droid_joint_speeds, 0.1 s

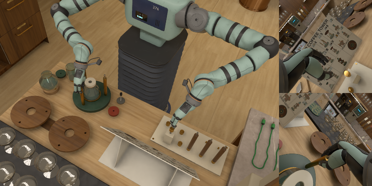R joints 50 51 -62 113 55 -79 84, 472 -131 150, -1 1 -100, 97 24 -1, 10, tips 13 28 104, 18 51 105, 4 51 105. L joints 37 98 -51 123 73 -44 54, 421 357 230, 0 0 -100, -98 21 0, 30, tips 10 -18 104, 17 -61 106, 3 -61 105. Torso joints 310. Base. Camera 1005 438 1115, -56 -26 -79, -51 85 8

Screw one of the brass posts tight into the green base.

[-0.05, -0.71, 0.19, -0.23, 0.53, -2.26, 2.55, 1.00, 0.000, 0.000, 0.000, 0.000, 0.000, 0.000, 0.000, 0.000, 0.000, 0.00, 0.00, 0.00, 0.00, 0.00, -0.01, 0.00, 0.63, 0.000, 0.000, 0.000, 0.000, 0.000, 0.000, 0.000, 0.000, 0.000, 0.000, 0.000, 0.000, 0.00]
